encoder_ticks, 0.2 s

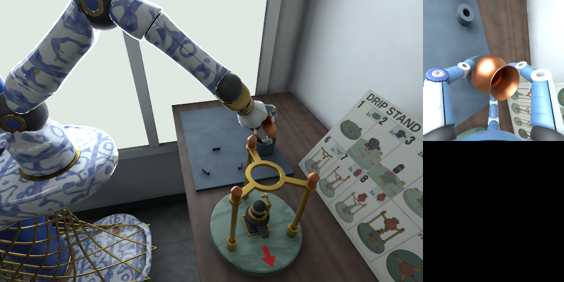R joints -4 43 -16 90 71 28 -25, 724 -5 105, 60 23 -77, 67 -67 32, 67, tips 0 -45 146, 30 17 145, -39 23 147. Torso joints 497. Base. Camera 429 -582 574, 15 75 -64, 98 -20 -1
2005,2533,1869,3070,2859,2370,1759,67,0,-45,146,30,17,145,-39,23,147,497,0,0,2048

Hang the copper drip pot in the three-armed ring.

1970,2492,1820,3055,2784,2411,1861,52,0,-32,144,24,14,144,-22,6,142,497,0,0,2048
